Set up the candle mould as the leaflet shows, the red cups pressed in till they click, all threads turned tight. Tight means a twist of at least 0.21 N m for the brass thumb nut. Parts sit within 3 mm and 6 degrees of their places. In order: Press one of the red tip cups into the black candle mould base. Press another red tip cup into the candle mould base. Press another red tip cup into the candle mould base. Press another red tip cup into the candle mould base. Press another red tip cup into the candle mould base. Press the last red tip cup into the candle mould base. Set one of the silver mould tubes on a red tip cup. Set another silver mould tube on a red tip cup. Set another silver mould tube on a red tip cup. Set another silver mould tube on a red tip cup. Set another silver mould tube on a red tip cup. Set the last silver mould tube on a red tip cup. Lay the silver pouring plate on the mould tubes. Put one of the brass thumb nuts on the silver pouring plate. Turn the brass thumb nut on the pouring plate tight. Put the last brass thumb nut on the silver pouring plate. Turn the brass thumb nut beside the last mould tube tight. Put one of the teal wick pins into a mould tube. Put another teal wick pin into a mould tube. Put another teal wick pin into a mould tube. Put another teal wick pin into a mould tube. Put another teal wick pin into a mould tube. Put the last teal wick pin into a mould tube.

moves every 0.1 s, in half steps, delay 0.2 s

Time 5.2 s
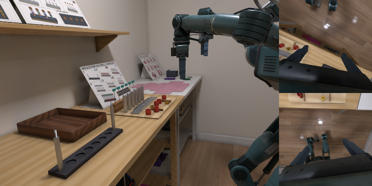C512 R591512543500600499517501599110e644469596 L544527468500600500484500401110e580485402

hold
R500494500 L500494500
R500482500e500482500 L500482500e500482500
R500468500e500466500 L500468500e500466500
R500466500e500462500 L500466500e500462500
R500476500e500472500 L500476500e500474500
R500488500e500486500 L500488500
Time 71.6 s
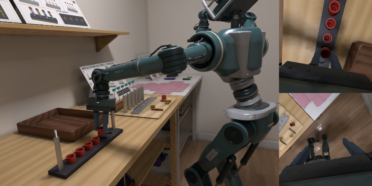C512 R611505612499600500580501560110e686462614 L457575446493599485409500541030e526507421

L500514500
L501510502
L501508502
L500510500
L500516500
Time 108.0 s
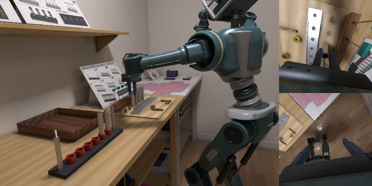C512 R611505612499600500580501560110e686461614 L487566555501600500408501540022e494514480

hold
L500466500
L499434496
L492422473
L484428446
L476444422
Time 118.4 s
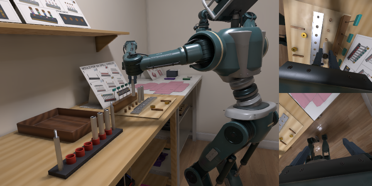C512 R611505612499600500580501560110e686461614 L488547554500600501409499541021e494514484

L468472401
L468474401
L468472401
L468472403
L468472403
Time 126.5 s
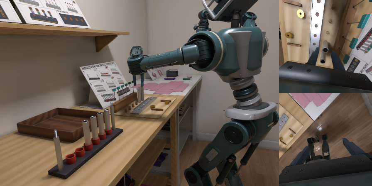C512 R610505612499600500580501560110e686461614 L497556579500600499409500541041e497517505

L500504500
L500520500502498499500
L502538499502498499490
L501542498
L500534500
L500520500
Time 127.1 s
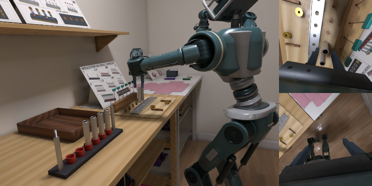C512 R611505612499600500580501560110e686461614 L497561579500600500408500540038e497519505

hold
hold
L500500500500500500479
hold
hold
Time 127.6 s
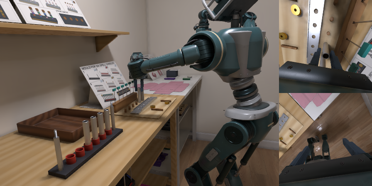C512 R611505612499600500580501560110e686461614 L497566579500600501408500540031e497521504

hold
hold
hold
L500466500
L499432496
L491418478
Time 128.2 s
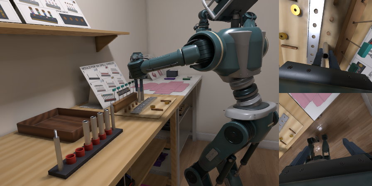C512 R611505612499600500580501560110e686461614 L497566579500600501408500540021e497521504

L483426453e484456461
L475444426e480454429
L469464407
L468474401
L465476400
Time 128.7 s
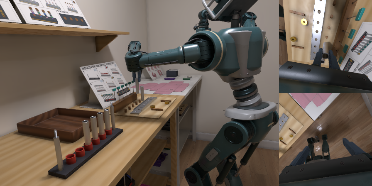C512 R611505612499600500580501560110e686461614 L494547569500600501408500540021e494511496

L465476400498500501500
L468476401
L468476401
L465476400
L465478400
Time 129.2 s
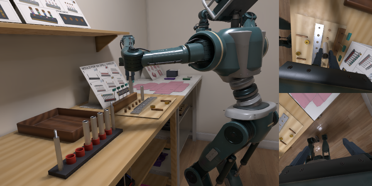C512 R611505612499600500580501560110e686461614 L485540542500600501408500540021e494508469

L465476400
L468476401
L468476403
L466476402
L465476400
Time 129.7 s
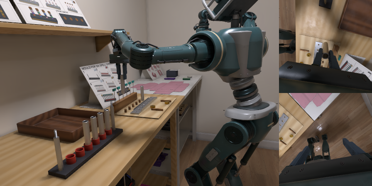C512 R611505612499600500580501560110e686461614 L476534513500600501408500540021e503503447

L468476401
L468476401
L466476402
L466480402
L466488397e531484472
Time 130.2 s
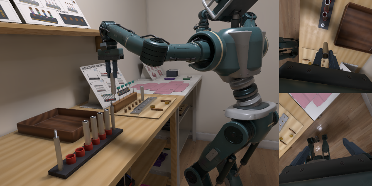C512 R611505612499600500580501560110e686461614 L467527485500600501408500540021e513499432

L466498397498500501500e530466476
L465504398e531456480
L465508400e525458486
L466512402e515472493
L467514399
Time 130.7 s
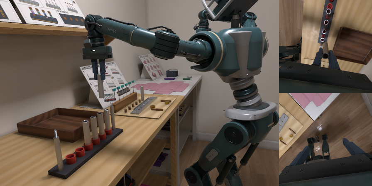C512 R611505612499600500580501560110e686461614 L457525457500600501408500540021e522492425

L466516397
L466518402
L469534411
L472554421498500499500
L481576445
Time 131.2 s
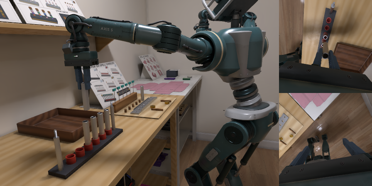C512 R611505612499600500580501560110e686461614 L448529429500600501408499540021e522490426

L489588470
L494580487
L497564497
L500542500
L500524500
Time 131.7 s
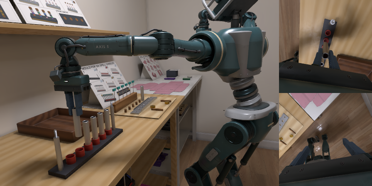C512 R611505612499600500580501560110e686461614 L444549415500600500408500540021e518495428

L500512500
hold
hold
L501498502
hold
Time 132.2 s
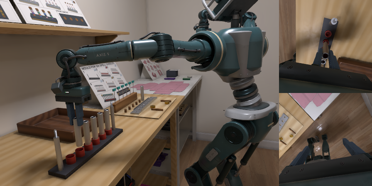C512 R610505612499600500580501560110e686461614 L444556415500600500408500540021e518496428

L500502500
L500512500
L498522501
L498522501
L498516501
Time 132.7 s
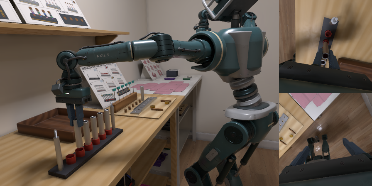C512 R611505612499600500580501560110e686461614 L444557416500600500408500540021e518497428

L501512502
L501510502
L500510500
L500510500
L500508500
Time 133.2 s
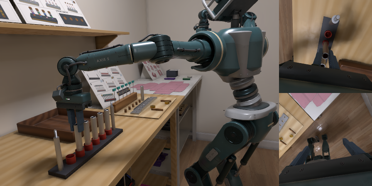C512 R611505612499600500580501560110e686461614 L443562416500600500408500540021e517497429

hold
hold
L500500500502500499510
L500500500502500499507
L500500500500500500500
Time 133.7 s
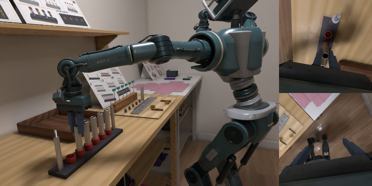C512 R611505612499600500580501560110e686461614 L443563416500600500408500540021e517498429

L500500500
L501482502500500500510
L502450508
L511442530498498501500
L522458566496494501500
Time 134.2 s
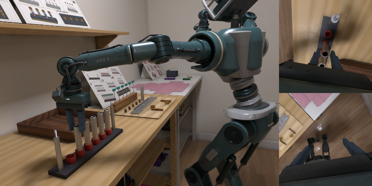C512 R610505612499600500580501560110e686461614 L443560416500600501408500540037e517498429

L532474591496492501500
L535484600496492501500
L535488602496492501500
L536490604496492501500
L535490602498490501500
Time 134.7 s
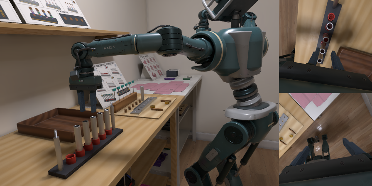C512 R611505612499600500580501560110e686461614 L451550437499600497406500535038e524492423

L533490601498490501500
L534492605496492501500
L535494602496492501500
L535498602498490501503
L535502600498490501500
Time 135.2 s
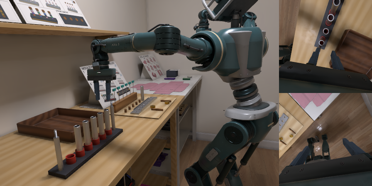C512 R611505612499600500580501560110e686461614 L460547466498600492404500527038e523491425

L535504602496492501500
L535504600496492501500
L535504602496490501500
L534502603496490501500
L534504603498490499500
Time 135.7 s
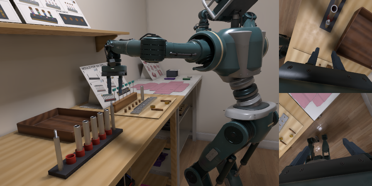C512 R611505612499600500580501560110e686461614 L470548494497599489402500518041e512497434

L535504602498490499500
L535504602496492501500e461542591
L535504602496492501500e467530598
L535504602496490501500e474512598
L537504602496490499500e479492596
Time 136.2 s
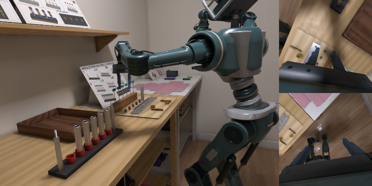C512 R610504612499600500580501560110e686461614 L479548523498599484400500510041e498511457

L537504602496492499500e486480596
L535504602496492501500e493474599
L535504600498492501500e500470596
L535504602498492499500e508462600
Re499498498 L535504602496492499500e517456604
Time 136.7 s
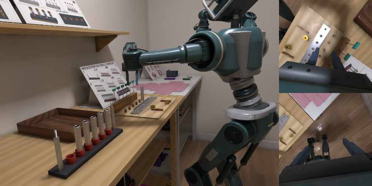C512 R611505612499600500580501560110e686461614 L489549551499598480400500501041e493509485

L535502602496492501500e528464604
L535502600498492501500e536482604
L533502594498492499500
L528510579498492499500
L522522558
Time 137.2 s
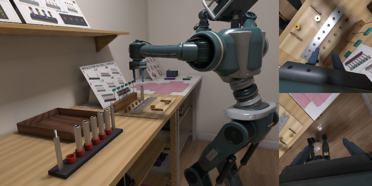C512 R611505612499600500580501560110e686461613 L499550579502597476400500493041e499500514

L512526534500498500500
L504524513
L501518502
L499508498
hold
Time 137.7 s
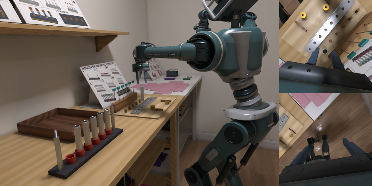C512 R611505612499600500580501560110e686461613 L503555590503597474401500489041e507502529

hold
hold
L498520501
L498540501500500500490
L500546500
L501536502
